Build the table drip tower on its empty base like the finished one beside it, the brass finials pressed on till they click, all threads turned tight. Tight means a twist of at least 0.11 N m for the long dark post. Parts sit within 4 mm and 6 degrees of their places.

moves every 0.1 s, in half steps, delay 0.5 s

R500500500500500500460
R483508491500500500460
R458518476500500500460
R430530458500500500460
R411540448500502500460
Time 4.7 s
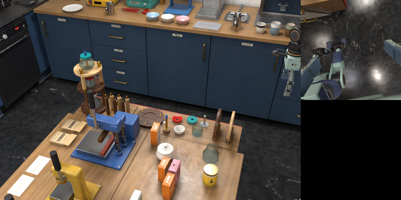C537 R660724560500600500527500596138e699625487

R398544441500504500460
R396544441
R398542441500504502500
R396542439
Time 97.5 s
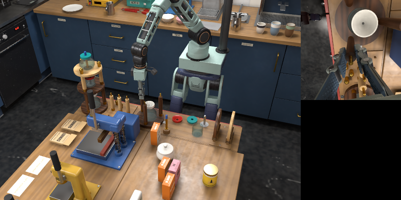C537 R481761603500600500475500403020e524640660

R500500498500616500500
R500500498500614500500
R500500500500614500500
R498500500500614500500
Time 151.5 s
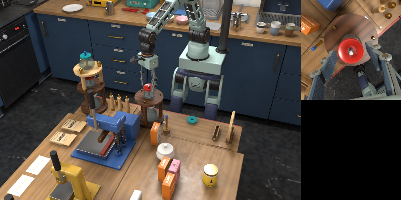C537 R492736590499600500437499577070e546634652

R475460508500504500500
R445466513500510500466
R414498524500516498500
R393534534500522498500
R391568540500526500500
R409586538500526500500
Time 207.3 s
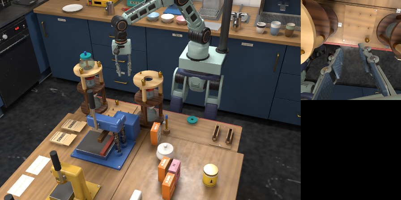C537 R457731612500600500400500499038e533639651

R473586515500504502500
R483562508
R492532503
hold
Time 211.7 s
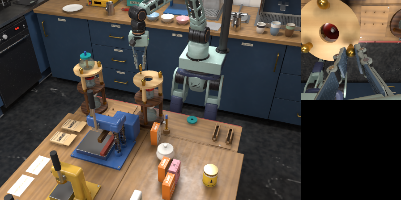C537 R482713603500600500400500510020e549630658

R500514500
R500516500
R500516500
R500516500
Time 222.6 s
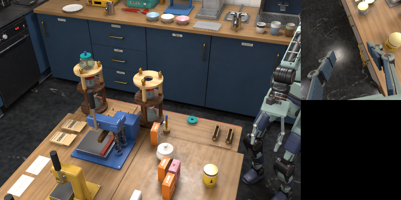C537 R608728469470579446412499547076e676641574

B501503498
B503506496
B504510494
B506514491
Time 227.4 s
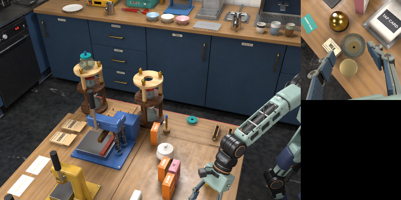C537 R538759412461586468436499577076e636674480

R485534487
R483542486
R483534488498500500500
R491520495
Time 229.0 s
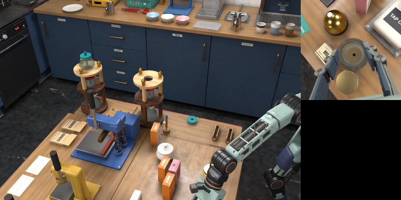C537 R532771408461586468436500577056e631691477

hold
R500488500
R500472500
R502434504500504500500
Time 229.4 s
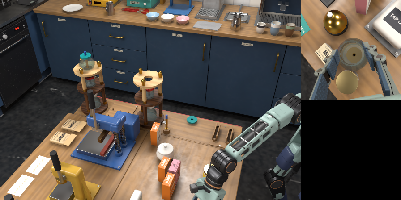C537 R532771408461586468436500577056e631691477

R505400514500506500500
R513380529500510502500
R518382547500512500500
R524390564500514500500
R529404578500516500500
R534414587500518500500
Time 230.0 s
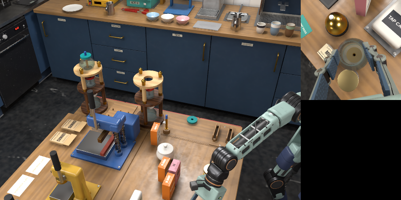C537 R532765408461587469437500577056e632688478

R539422595502520498500
R540430603502522498500
R540440605502522500500
R542446609502524500500
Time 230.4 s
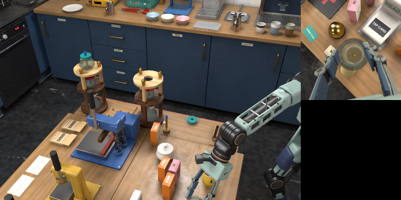C537 R536740418458586472444500583056e640667482

R544450612500526498500
R545454614500526498500e566452542
R543458617502526498500
R542464613502528500500
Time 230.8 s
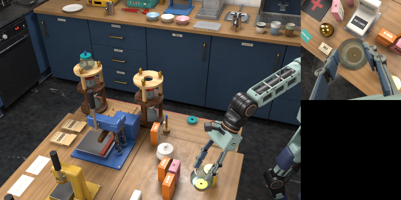C537 R545722441454586479459500591056e657642494

R543466617502528500500
R545466618500528500500
R545468618500528498500
R545472616502528498500
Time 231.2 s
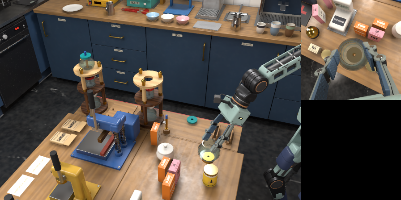C537 R553712462451586486474501597056e668633502

R545474616502528498500
R545474618502528500500
R545474620502526500500
R545476620500526500500
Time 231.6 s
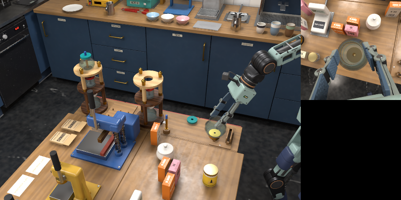C537 R563705487449586497494501600056e681626513

R547478620500526498500
R547478620502524498500
R545480620502522500500
R545482618502522500500
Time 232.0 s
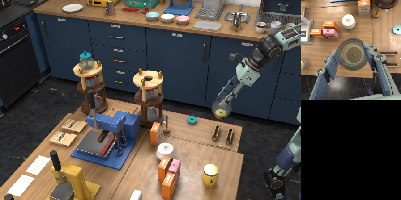C537 R574699512450586507515501599056e693623526

R545482618500520500500e539508535
R545484616500518500500e537508533
R547486620502516500500
R547488616502514500500
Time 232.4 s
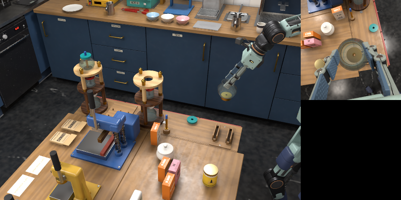C537 R584695538453587516533501595056e704623537

R542490609502512500500
R534498587
R522504560500504500500
R511502529
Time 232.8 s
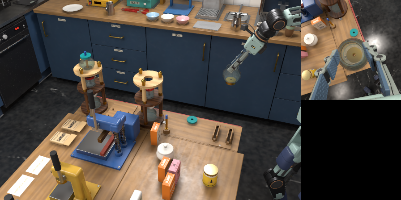C537 R594692564455587522546501589056e713624544

R503500508
hold
hold
hold
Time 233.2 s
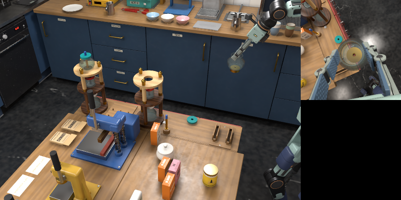C537 R604691587458587526553501585056e719626547

B499498501
B498495504
B496492507
B495489510
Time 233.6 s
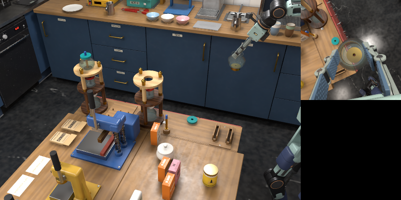C537 R605691591458587526554501584056e719626548

B493486512
B492483515
B491480517
B489477520
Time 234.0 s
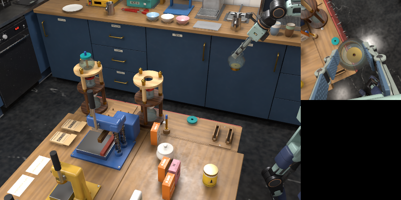C537 R605691591458587526553501585056e719626549

R500498500 B488474522
B487472524
B486470526
B485468528
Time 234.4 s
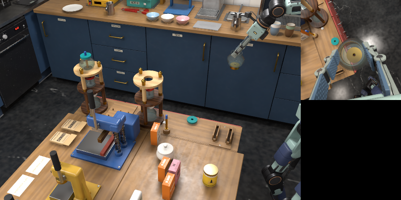C537 R605691594457587524550501587056e720626555

B485466530
B484464531
B483463532
B483462533
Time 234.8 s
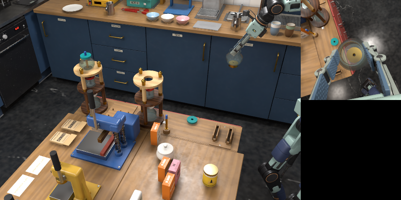C537 R604691599455587521544501590056e722626568

B483461534
B482460534
B482460534
B482460534
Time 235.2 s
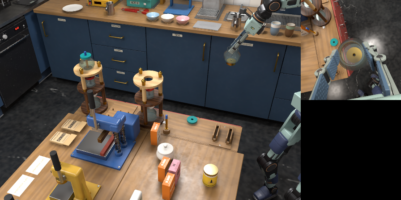C537 R602691605453587517535501593056e722626584

B482461533
B482461533
B483462533
B484463533
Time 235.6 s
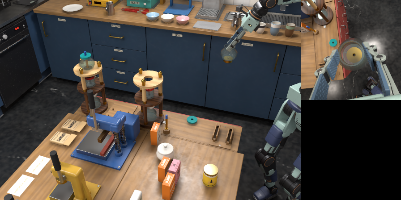C537 R599691612452587512526501597056e721626603

B484464531
B484465530
B485468528
B486470526
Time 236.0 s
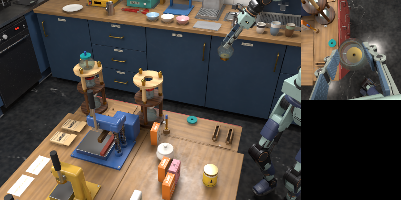C537 R596691619451587507516501599056e718626623

B487472524
B488474522
B489477520
B491480518
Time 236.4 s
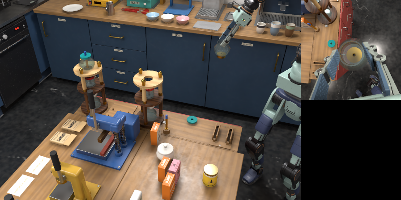C537 R592691624451587503506501600056e713626640

B492482516
B493485513
B494489510
B496492507
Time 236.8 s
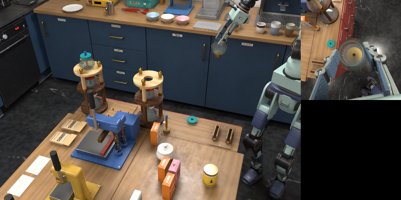C537 R589691628450587499499501600056e708626653

hold
B500498501
B500497502
B501494505
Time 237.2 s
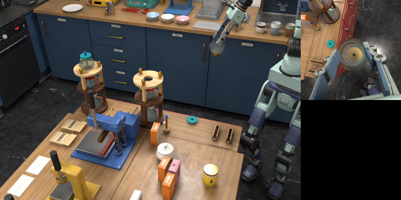C537 R587691631451587497495501600056e705626661

B502489509
B504485512
B504481515
B505478518
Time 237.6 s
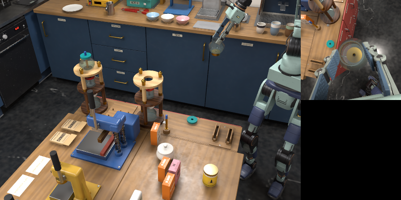C537 R586691631451587496494501600056e704626664

B506474521
B507471523
B507469525
B507467527
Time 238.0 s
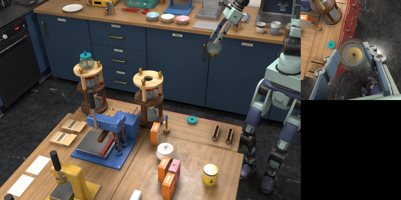C537 R582691630451587495491501600056e700626666

B508465529
B509463530
B509463531
B509463531
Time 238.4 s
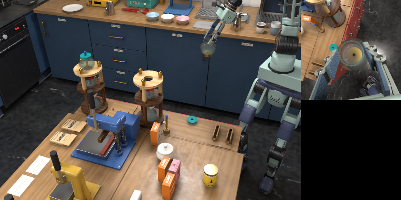C537 R573691628451587492484501599056e689626671

B509463531
B509463530
B509464529
B508465528
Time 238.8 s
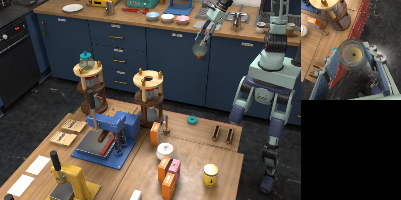C537 R561691625452587487476501597056e673626677

B507467527
B507470525
B507472522
B506475520
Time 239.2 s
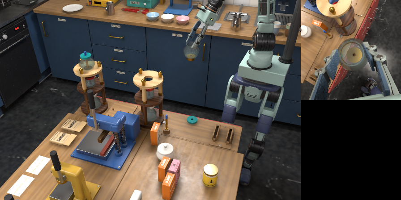C537 R548691619454587482466501594056e651626683

B505479517
B504483514
B503487511
B501491508
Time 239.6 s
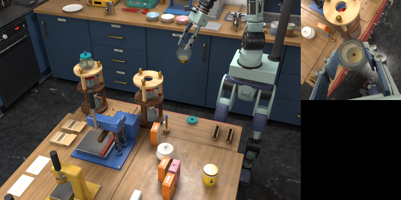C537 R539691614455587479459501591056e639626686

B501495504
hold
hold
hold
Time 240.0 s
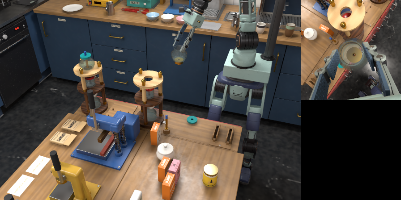C537 R533691611456587477455501589056e629626687

hold
hold
R481482490
R462468481
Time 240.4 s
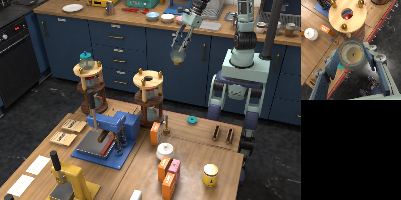C537 R532691610456587477454501589056e626626687

R454474476500502500500
R456486478
R460492480500502502500
R460492480500502502500
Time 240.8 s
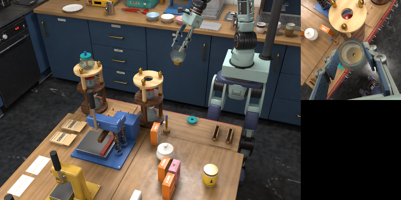C537 R532691610456587477454501589056e626626687

R458492480500504502500
R447494475
R437502470500504502500
R429512466500504502500
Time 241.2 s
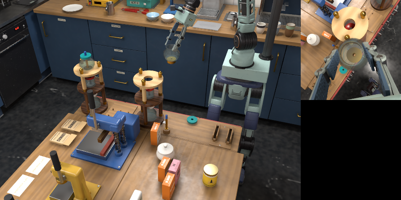C537 R522686605457587477455501589056e624623674

R426526465
R424544463498504502500
R437554468
R464554481500502502500
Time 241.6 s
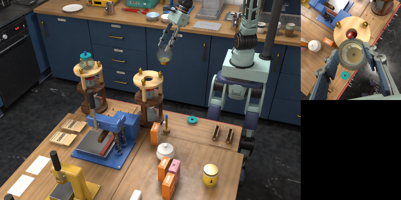C537 R512685600456587478456501590056e628624646

R489532495
R502510500
hold
hold
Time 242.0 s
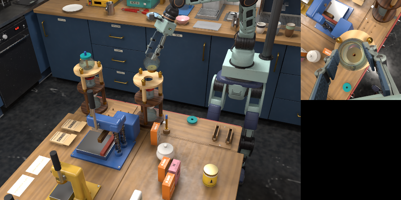C537 R496692592455587479458501591056e615632626

hold
hold
hold
R502496500
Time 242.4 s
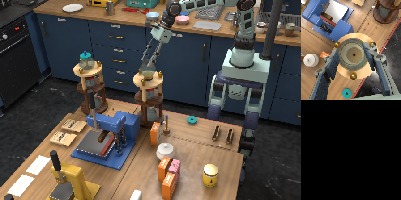C537 R493699591454586479459500591056e611636622

hold
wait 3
R500502500e501504494
R500508500
R500510500
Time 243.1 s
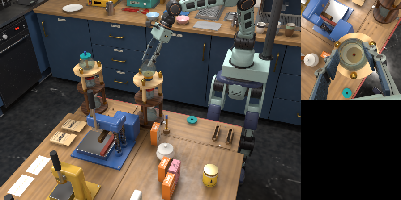C537 R493698591454586479459500591056e611635622

R500508500
R502508500
R502508500
R500508500
R500508502
R500510502
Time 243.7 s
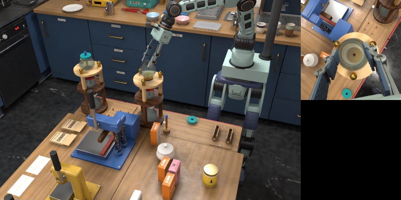C537 R493700591454586479459500591056e611636621

R502508500
R502508500
R500508500
R500508500
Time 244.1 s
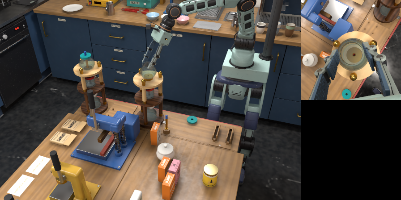C537 R493702591454586479459500591056e611636621

R500506502
hold
hold
R502502500500500500500
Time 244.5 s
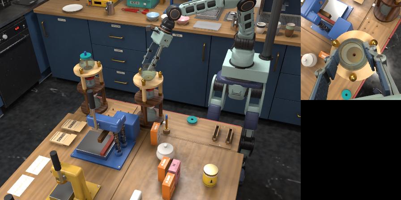C537 R493704591454586479459500591056e611636621

R500498500
hold
R500498500
hold
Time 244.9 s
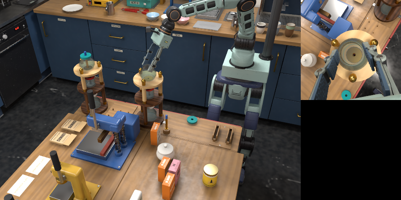C537 R493706591454586479459500591056e611636621

hold
hold
R500500500500500500516
hold
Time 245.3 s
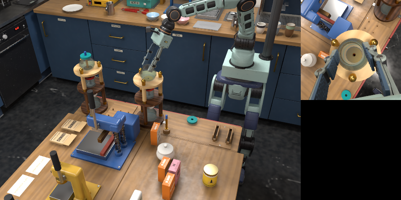C537 R493706591454586479459500591056e611636621

hold
hold
hold
hold
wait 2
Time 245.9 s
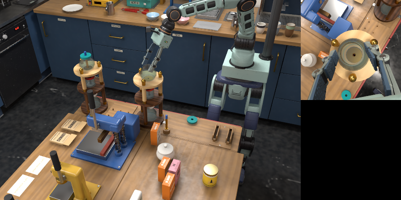C537 R493706591454586479459500591070e611636621

hold
R500502500
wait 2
R500496500
R508482503
R521468506
R538466495
R550476473500500498460
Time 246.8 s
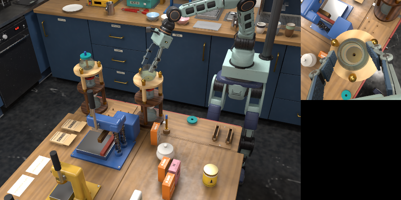C537 R493706591454586479459500591072e611636621

R561500444502500496460
R571522425503500494460
R567546418505500493465e532518459
R555566421505500491500e521528446
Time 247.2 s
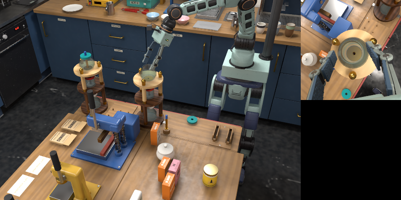C537 R495703591454586479459500591072e613635622

R538588430505500489500
R523602446503500490500
R507612465503500492500
R498616478503500492500
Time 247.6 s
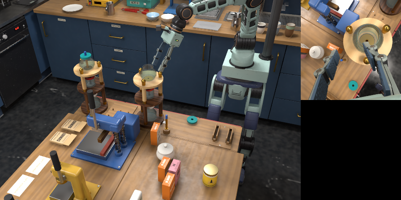C537 R508702581456587479459501591052e622633622

R493614489503500492500
R494610497501500494500e466542463
R496590500500500496500
R498564500500500498500
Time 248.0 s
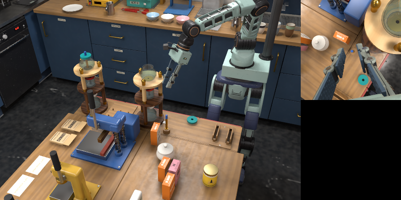C537 R516719566462591483459500591030e623640610

R498530500
hold
hold
hold
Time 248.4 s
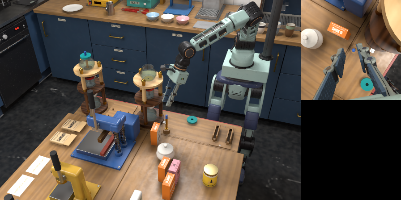C537 R515744562467593486459500591030e616649601

R500500500
hold
R500514500
R500538502
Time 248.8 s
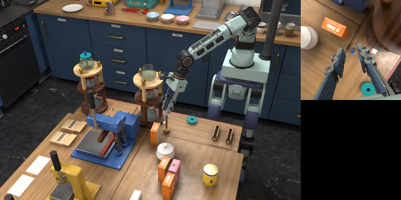C537 R515753562468594486459500591030e613652599

R500556502
R500560500
R500544500
R500520500
hold
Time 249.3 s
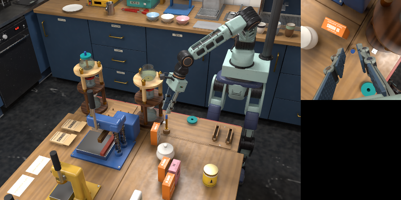C537 R515754562468594486459500591030e613653599

hold
R500498500500500500470
hold
R500500500
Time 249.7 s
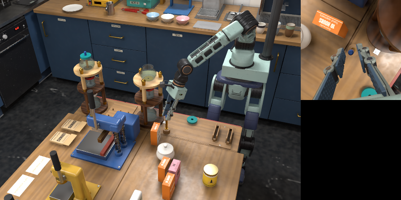C537 R515766563468594486459500591030e609657596

hold
hold
hold
hold
